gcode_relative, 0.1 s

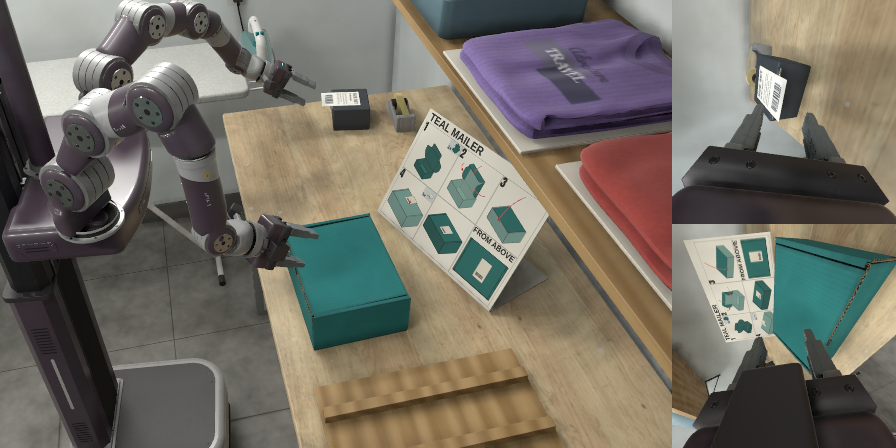R 473 -240 215, 74 36 -57, -47 -34 -82, 55. L 547 560 98, 86 -4 -51, -51 3 -86, 55. Base. Camera 411 -1274 1186, 9 75 -66, 99 -12 0

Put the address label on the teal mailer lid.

T2 G91 G1 X8.5 Y-0.9 Z-5.5 A-0.1 B-0.4 C0.0 S55.0
